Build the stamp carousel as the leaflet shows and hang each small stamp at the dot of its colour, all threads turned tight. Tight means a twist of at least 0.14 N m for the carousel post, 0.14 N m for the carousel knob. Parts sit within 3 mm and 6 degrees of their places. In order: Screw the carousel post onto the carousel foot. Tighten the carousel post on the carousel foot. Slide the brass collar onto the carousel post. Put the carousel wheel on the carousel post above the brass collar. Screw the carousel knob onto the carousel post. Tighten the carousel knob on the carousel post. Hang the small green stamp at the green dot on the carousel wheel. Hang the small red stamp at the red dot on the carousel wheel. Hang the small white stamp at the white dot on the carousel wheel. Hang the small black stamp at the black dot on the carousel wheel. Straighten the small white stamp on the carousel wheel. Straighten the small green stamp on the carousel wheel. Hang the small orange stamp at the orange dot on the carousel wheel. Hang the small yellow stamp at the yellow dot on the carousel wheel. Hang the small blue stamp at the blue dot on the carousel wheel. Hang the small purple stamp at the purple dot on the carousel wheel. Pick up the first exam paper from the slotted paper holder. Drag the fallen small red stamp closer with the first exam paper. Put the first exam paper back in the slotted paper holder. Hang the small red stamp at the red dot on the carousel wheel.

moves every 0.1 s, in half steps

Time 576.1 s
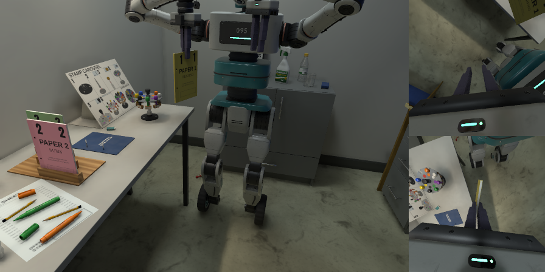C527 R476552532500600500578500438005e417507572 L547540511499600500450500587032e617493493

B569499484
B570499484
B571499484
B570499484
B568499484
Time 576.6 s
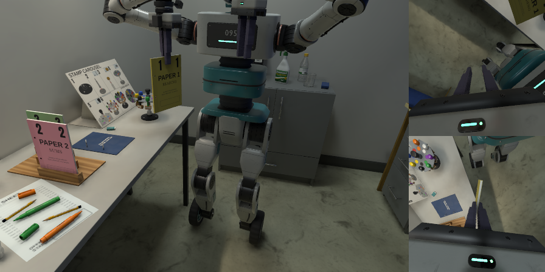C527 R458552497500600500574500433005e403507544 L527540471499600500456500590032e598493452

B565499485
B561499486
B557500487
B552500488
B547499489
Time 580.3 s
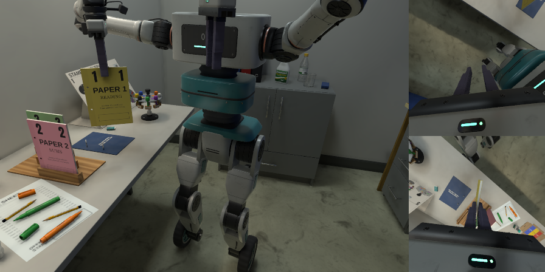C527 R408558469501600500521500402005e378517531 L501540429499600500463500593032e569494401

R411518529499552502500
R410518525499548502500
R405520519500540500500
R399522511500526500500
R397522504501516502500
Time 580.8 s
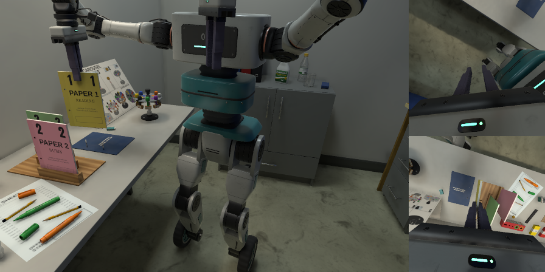C527 R382564475501600500485500401005e380524545 L501540429499600500463500593032e569494401

R395522498501510502500
R394524491499508502500
R396524492499508502500
R401524491499508504500
R419528492499506504500e497492481
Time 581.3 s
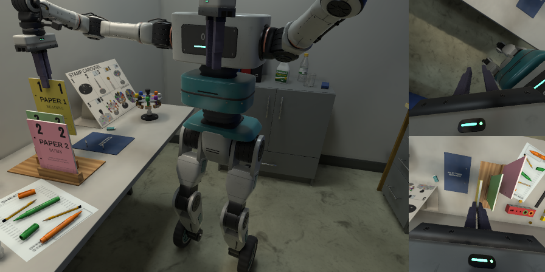C527 R355571474501600501476501403005e379525542 L501540429499600500463500593032e569494401

R442534492499504502500
R467538493
R487544494
R495542495
R499538496
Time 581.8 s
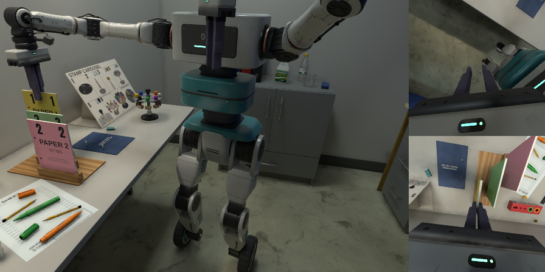C527 R348582473500600500475500403005e379525540 L501540429499600500463500593032e569493401

R501522498
R500506500
hold
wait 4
R501502498
R499504498
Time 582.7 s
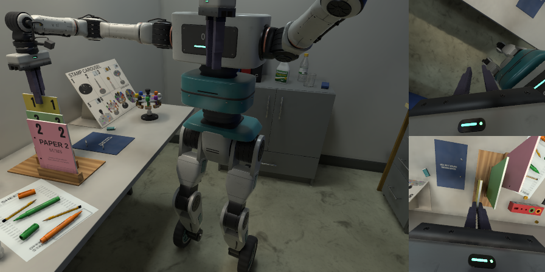C527 R348585472500600500475500403005e379526540 L501540429499600500463500593032e568493401

R498506499
R500506500
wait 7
R500500500
hold
R502502501
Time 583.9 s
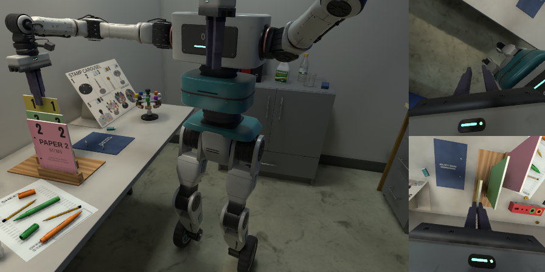C527 R348586472500600500475500403005e379526540 L501540429499600500463500593032e568493401

R502504501
R500504500
R500504500
R500506500
R500508500
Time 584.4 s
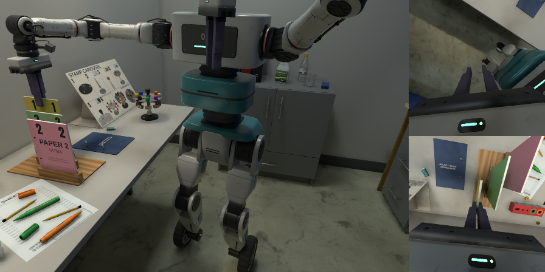C527 R348587472500600500475500403005e379526540 L501540429499600500463500593032e568493401

R500510500
R500510500
R500510500
R500510500
R500510500
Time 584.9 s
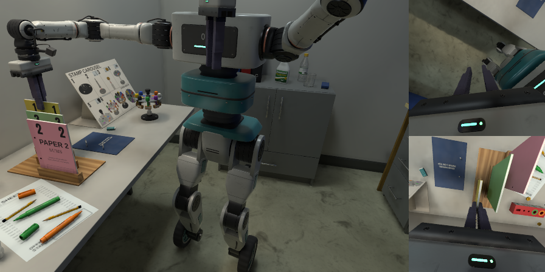C527 R348590472500600500475500403005e379527541 L501540429499600500463500593032e568493401

R500510500
R500510500
R500508500
R500506500
R500506500
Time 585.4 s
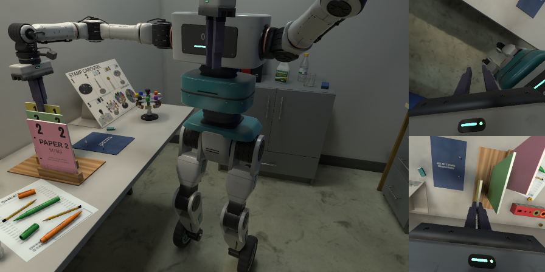C527 R348593472500600500475500403005e379527541 L501540429499600500463500593032e568493401

R500504500
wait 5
R500500500
R500500500500502500533
hold
hold
hold
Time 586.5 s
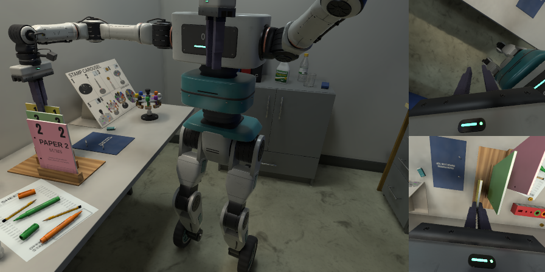C527 R348594473500600500474500403005e379527541 L501540429499600500463500593032e568493401

hold
hold
R500496500
R500474500
R502446501
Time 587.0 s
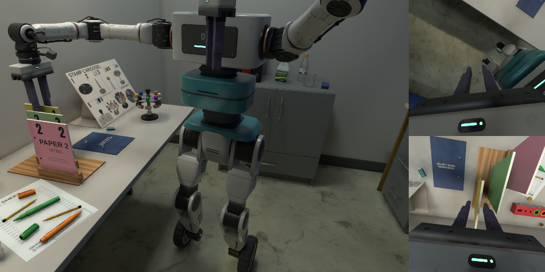C527 R348591472500600500474500403038e379527541 L501540429499600500463500593032e568493401

R513430499500498500500
R529428500500496500500
R560442500500494500500
R587460501500492500500
R601472501500490500500
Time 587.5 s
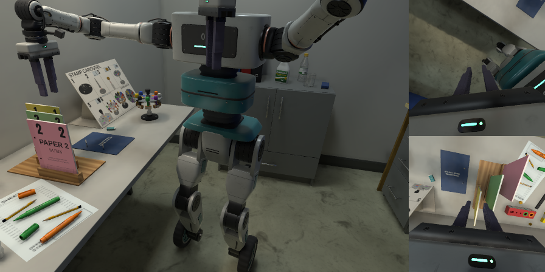C527 R360575472499600500478499402038e380525543 L501540429500600500463500593032e568493401

R603474502501490498500
R606476501501490498500
R605478496501488498500
R600480493501478498500
R593484489501468496500e496484478
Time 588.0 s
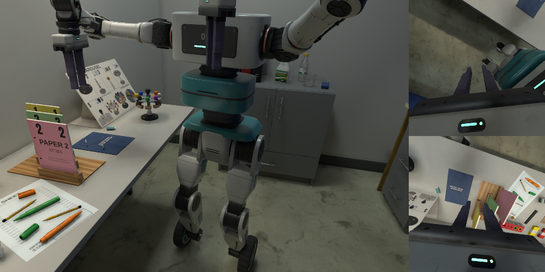C527 R388568472498600499491499400038e380524543 L502540429500600500463500593032e568493401

R587488485501458496500
R585490480501450498500
R583492480501448498500
R579492478501448498500
R579492477501448498500
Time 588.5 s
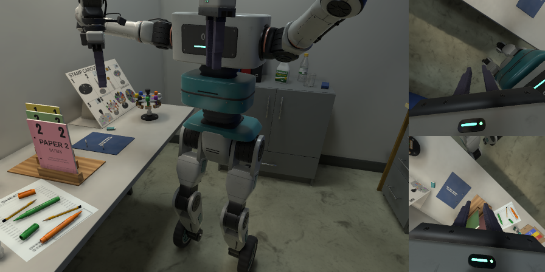C527 R408566468499600500531500405038e378519532 L502540429500600500463500593032e568493401

R579492477501448498500
R575492477501450498500
R567494482501456498500e505476443
R552496485499466498500
R534496491498478499500
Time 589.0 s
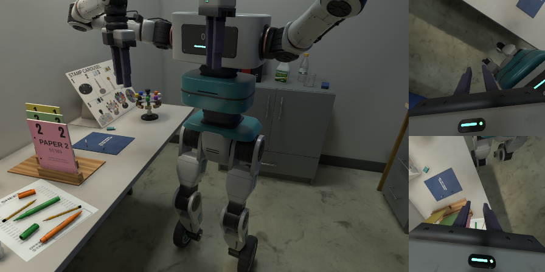C527 R429564462500600500572500430038e379514515 L502540429499600500463500593032e568493401

R518498497500490500500
hold
hold
hold
hold
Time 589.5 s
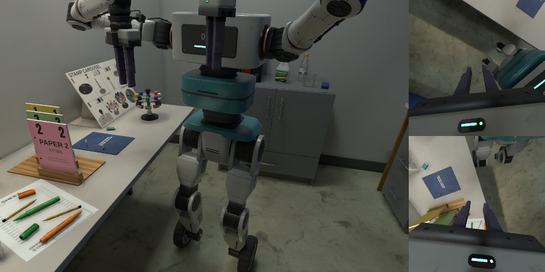C527 R431563461500600500575500433038e379513513 L501540429499600500463500593032e568493401

B498500501
B493500502
B485500504
B477500507
R501498502 B470500510
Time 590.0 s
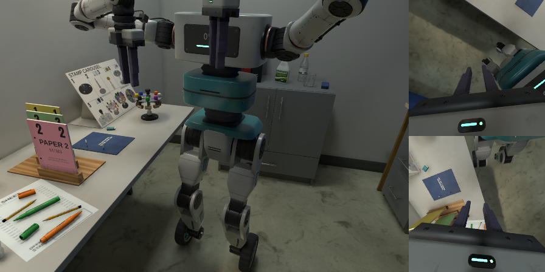C527 R434563465500600500575500434038e382513516 L505540434500600500462500592032e572493407

B463500512
B457499513
B451499515
B446499517
B441499518
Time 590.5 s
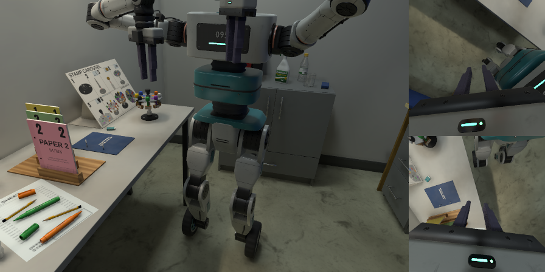C527 R447563483500600500579500438038e392513532 L519540456500600500457500590032e588493432

B437499520
R500500500 B433499521
B431499521
B430498522
B430498522
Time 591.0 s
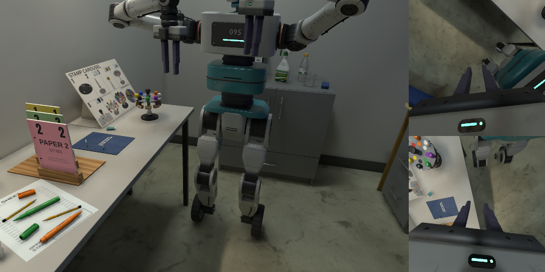C527 R464563511500600500583500445038e406513555 L539540490499600500450500587032e609493472

L500500500 B430499522
B430499522
B432498522
B435498520
B438499519
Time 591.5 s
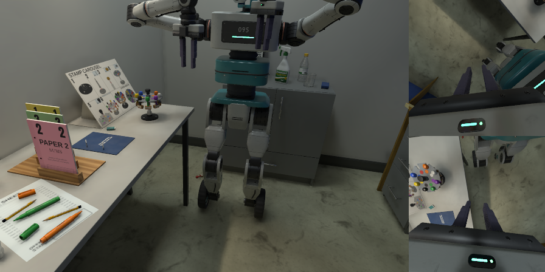C527 R478563539500600500587500451038e417513581 L554540523499600500444500583032e627494514

B442500518
B448500517
R500500500 B453499515
B459499513
B466499510
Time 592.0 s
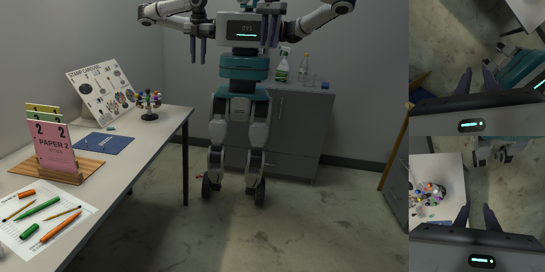C527 R489563565500600500591500458038e425513600 L566540555499600500438500579032e638493547

B473500508
B480500506
B488500504
hold
B500500496
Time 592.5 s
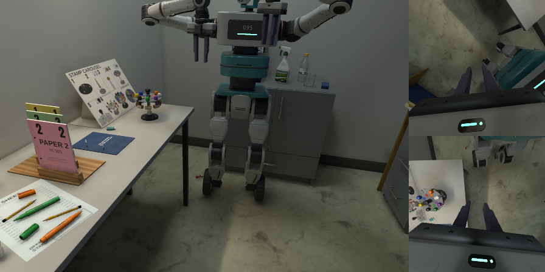C527 R492563574500600500591500459038e427513607 L569540564499600500437500577032e641493558

B501500488
B500500479
B500500470
R499500502 L497500501 B501500462
B502500454
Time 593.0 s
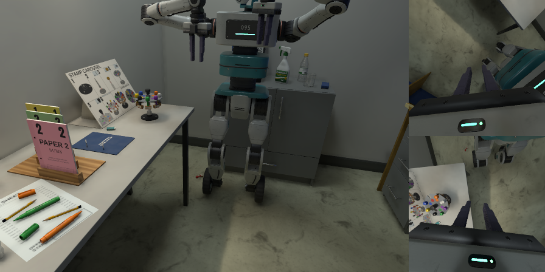C527 R486563579500600500587500451038e424513618 L562540563499600500444500583032e633493550

B502500447
B502500441
R499500502 B502500436
B502500431
L498500499 B502500426
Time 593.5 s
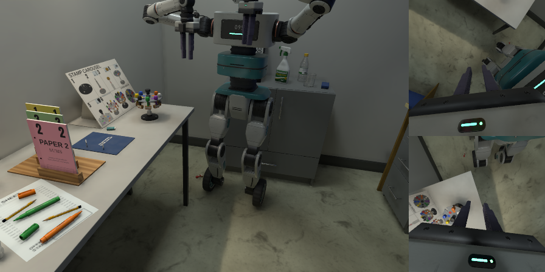C527 R473563596500600500574500432038e421513648 L543540563500600500464500593032e609493534

B502500423
B503500421
B503500419
B503499419
R500500502 B503499419
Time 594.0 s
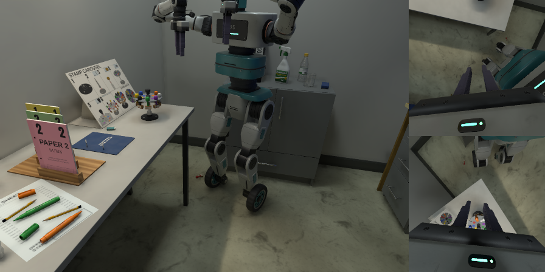C527 R462563622500600500550500413038e429513688 L518540569500600500494500600032e573493522

B503500421
B502500423
B502500427
B502500431
B503500436
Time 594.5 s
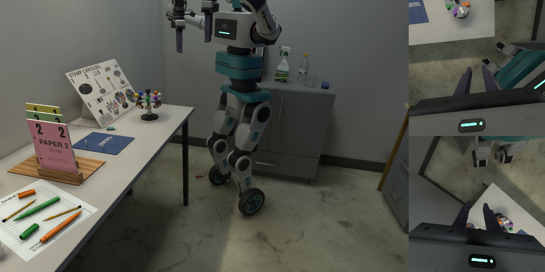C527 R460563649500600500523500403038e447513721 L499540582500600500523500597032e538493521

R499500498 B502500442
B502500449
L502500499 B501500456
B501500463
B501500471
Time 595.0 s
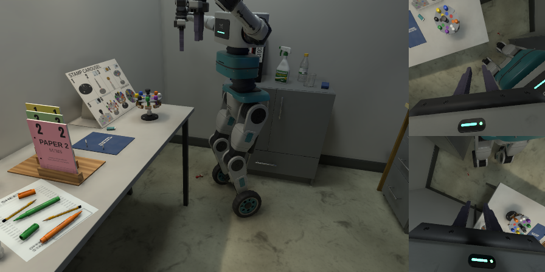C527 R462563666500600500505500400038e463513739 L488540593500600500540500591032e515493526

B501500480
R499500498 B501500489
L502500499
hold
hold
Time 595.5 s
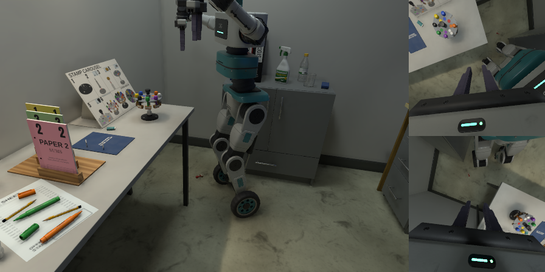C527 R463563669500600500501500400038e466513742 L486540595500600500544500590032e510493527

hold
hold
E505501
E526503
E557506
E590509
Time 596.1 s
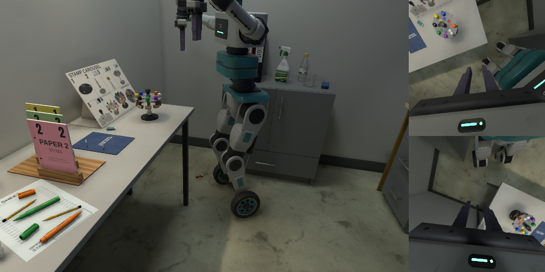C527 R463563669500600500501500400038e466513742 L486540595500600500544500590032e510493527

E611511
E615511
E601510
E570507
hold
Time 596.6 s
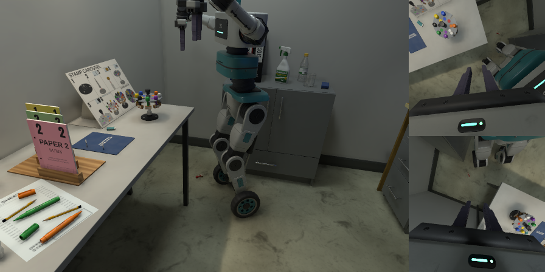C527 R463563669500600500501500400038e466513742 L486540595500600500544500590032e510493527

hold
hold
hold
hold
hold
R500504502
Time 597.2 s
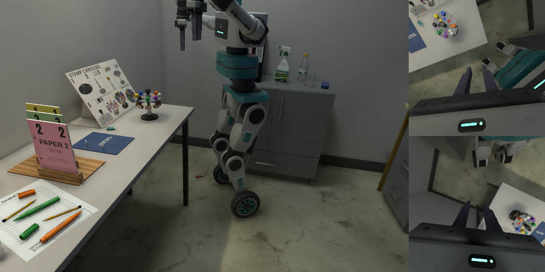C527 R463563669500600500501500400038e466513742 L486540595500600500544500590032e510493527

R497524506500496500500
R496550512500492500500
R493576519500490500500
R490592525500488500500
R490600527500486500500
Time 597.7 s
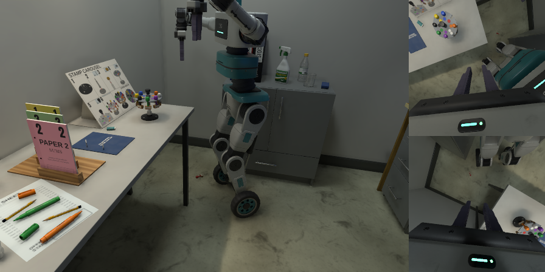C527 R461582674500600500510500400038e469521747 L486540595500600500544500590032e510493527

R490602527500486500500
R490602527500486502500
R490602527500486502500e523528521
R492602525500486502500
R492602525500486502500
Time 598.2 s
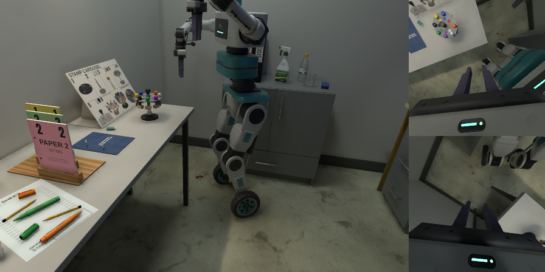C527 R459607680500600500522500402038e475531753 L486540595500600500544500590032e510493527

R496602526500486500500
R500602526500486500500
R507602525500486502500
R511602526500486502500
R515600524500488500500e501526496
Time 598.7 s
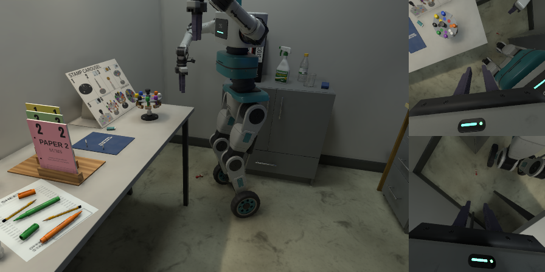C527 R460639688500600500536500407038e478539754 L486540595500600500544500590032e510493527

R519600523500490500500e497526494
R523600521500492502500e497530492
R529598522500492502500e497534490
R533596523498492500500e498538486
R535596521498492500500e498542484
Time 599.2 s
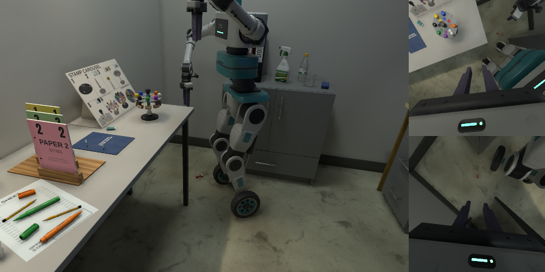C527 R468666694501600500544500410038e476548751 L486540595500600500544500590032e510494527

R537596521500492502500
R539596522500492500500
R539596522500492500500
R539596522500492502500
R539594522500492502500e508556469
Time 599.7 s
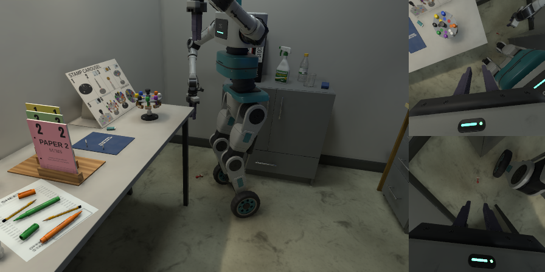C527 R479693700500600500551500414038e478563745 L486540595500600500544500590032e510494527

R538592519500492500500
R536588519500492500500
R532578517500494500500
R523556511500496500500
R513536508
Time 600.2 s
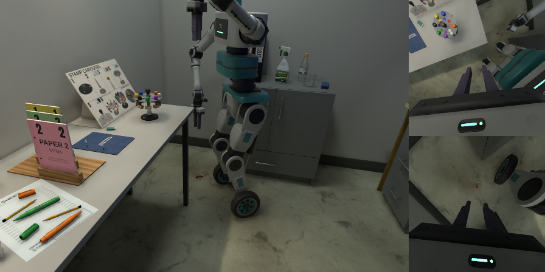C527 R487712704500600500555500417038e482577737 L486540595500600500544500590032e510493527

R505516505
R502504502
hold
R500500500500498500500
hold
hold
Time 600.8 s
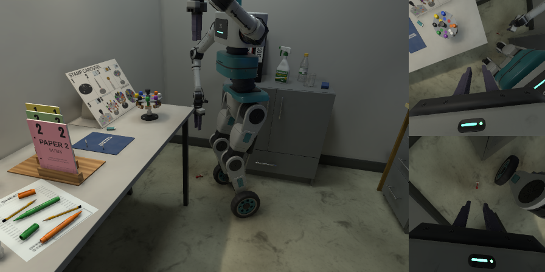C527 R488715705500600500556500417038e483579736 L486540595500600500544500590032e510493527

hold
R500502498 L500504500
R500510498e496508497 L500510500e500510500
R500518500e496516499 L500516500e500518500
R500522500e498524502 L500522500e500524500
R502528502e500528502 L500528500e500530500
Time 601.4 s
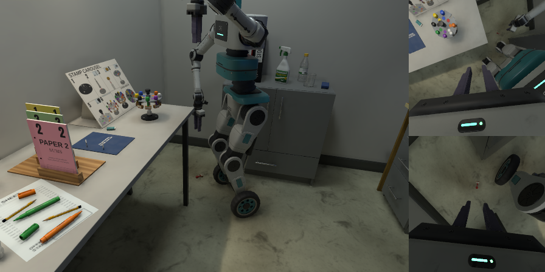C527 R488718705500600500556500417038e483582735 L486544595500600500544500590032e510497527

R500536500e500536502 L500536500e500536500
R500542500e502542500 L500542500e500542500
R500548500e503546496 L500548500e500544498
R500550500e503548494 L500550500e498544498
R500546500e501544496 L500548500e498544498
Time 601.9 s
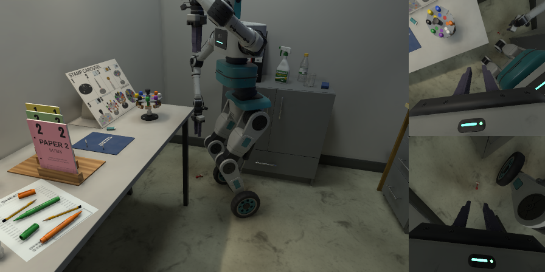C527 R488730705500600500556500417038e483594735 L486556595500600500544500590032e510508527

R500540500e500540500 L500542500e500540500
R498538500e500538502 L500538500e500538500
R500538502e500540500 L500538500e500540500
R500540502e500540500 L500540500e500540500
R500538500e500540502 L500538500e500540500
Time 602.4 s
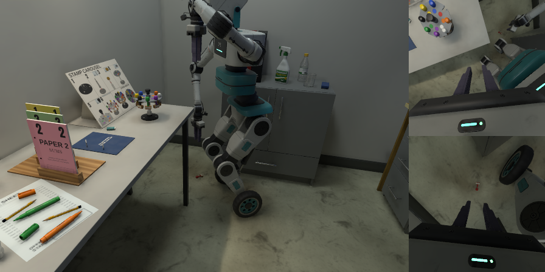C527 R488742705500600500556500417038e483605734 L486567595500600500544500590032e510520527

R500540500e500540500 L500538500e500540500
R500540500e500540500 L500538500e500538500
R500542500e500542498 L500542500e500540500
R500540500e500540500 L500542500e500540500
R500538500e500538502 L500540500e500540500
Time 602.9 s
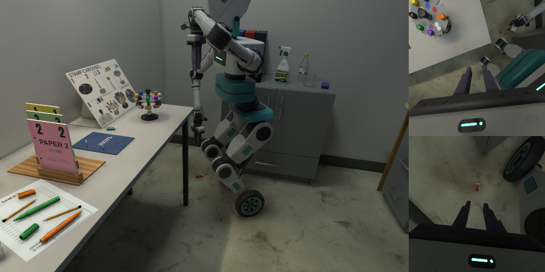C527 R488753705500600500556500417038e483616734 L486578595500600500544500590032e510531527

R500538500e500538502 L500538500e500540500
R500538500e500538502 L500538500e500540500
R500542500e500542498 L500542500e500540500
R500542500e500542498 L500542500e500540500
R500540500e500540500 L500540500e500540500
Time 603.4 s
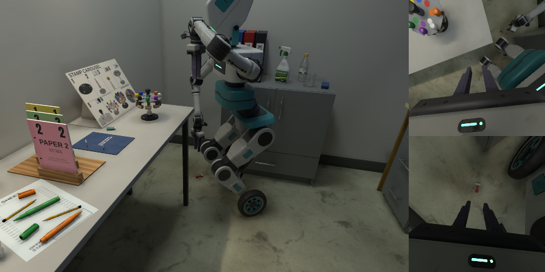C527 R488763705500600500556500417038e483627734 L486588595500600500544500590032e510542527

R500538500e500538502 L500538500e500540500
R500538500e500538502 L500538500e500540500
R500542500e500540500 L500540500e500540500
R500540500e500540500 L500540500e500540500
R500538500e500538502 L500538500e500538500
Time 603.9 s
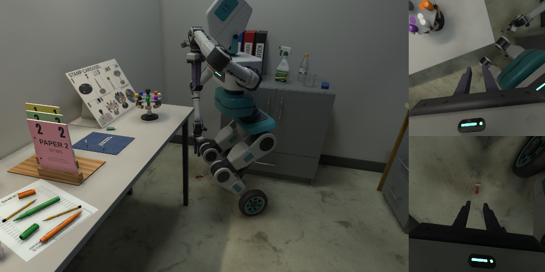C527 R488775705500600500556500417038e483638734 L486600595500600500544500590032e510553527

R500540500e500540500 L500540500e500540500
R500542500e500542500 L500542500e500542500
R500542500e500542500 L500542500e500542500
R500540500e500540500 L500540500e500540500
R500540500e500540500 L500540500e500540500
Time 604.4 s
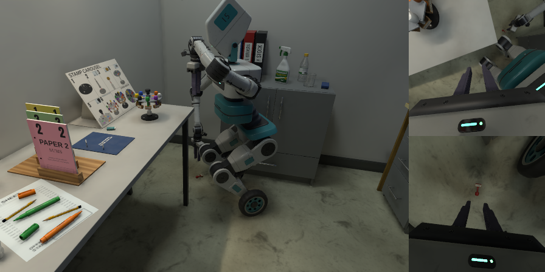C527 R488786705500600500556500417038e483649734 L486612595500600500544500590032e510564527

R500538500e500538502 L500538500e500540500
R500538500e500540502 L500540500e500540500
R498542500e500542500 L500542500e500540500
R500544500e500542498 L500542500e500542500
R502540500e500540500 L500540500e500540500
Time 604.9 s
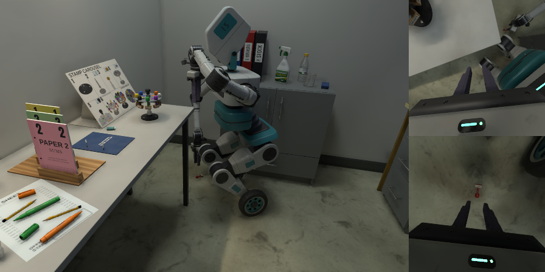C527 R488797705500600500556500417038e483661734 L486623595500600500544500590032e510575527

R500538500e500538502 L500538500e500540500
R498536500e500538502 L500536500e500540500
R500532500e497534504 L500534500e500536502
R500528500e497530508 L500528500e502532502
R500522500e497524506 L500520500e502524502
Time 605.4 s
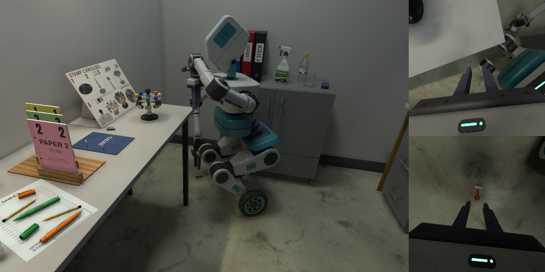C527 R488807705500600500556500417038e483670735 L486632595500600500544500590032e510585527

R500514500e500514502 L500514500e500516500
Re500506498
hold
R500502498
hold
